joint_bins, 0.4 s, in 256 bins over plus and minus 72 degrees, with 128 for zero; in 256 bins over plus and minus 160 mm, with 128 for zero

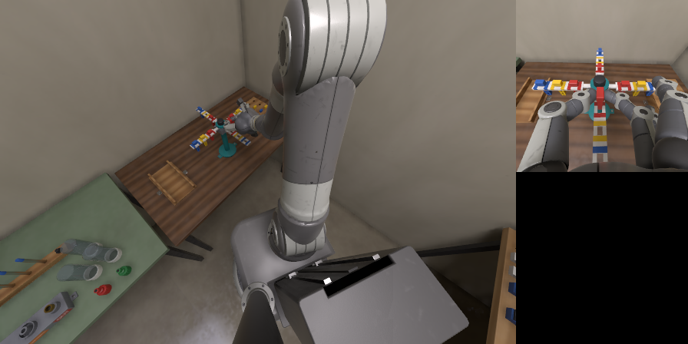R joints 11 16 -2 138 112 51 -78, 618 29 296, 79 39 -48, 44 -90 -2, 9, tips 0 -20 176, 30 94 177, 0 12 178, -30 94 176. Torso joints 755. Base. Camera 2 133 868, 47 -18 -86, -36 -93 0

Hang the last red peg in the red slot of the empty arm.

128 131 128 128 130 130 124 0 128 128 128 128 128 128 128 128 128 128 128 128 128 128 128 128
